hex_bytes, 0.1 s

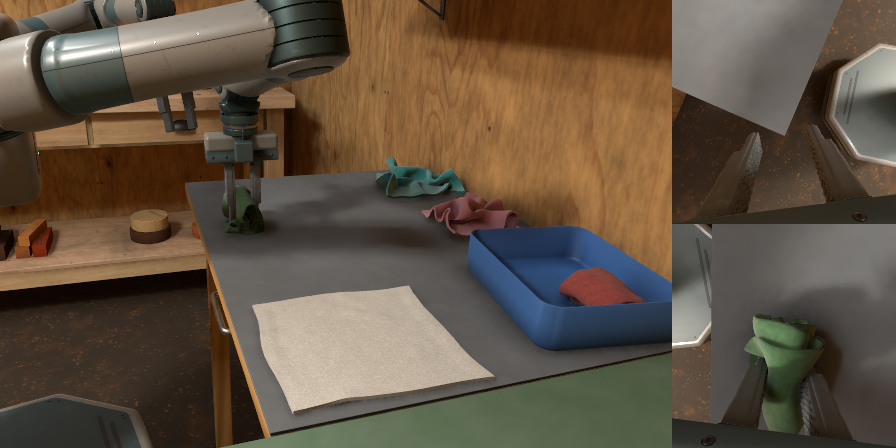R -164 385 1035, 1 100 0, 96 -1 28, 30. L -346 264 1309, 20 97 -16, -64 0 -77, 50. Base. Camera 1203, 1 35 94, 100 -3 0

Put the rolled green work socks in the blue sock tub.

7F881D797800800800C628008008008008008009B4800800800
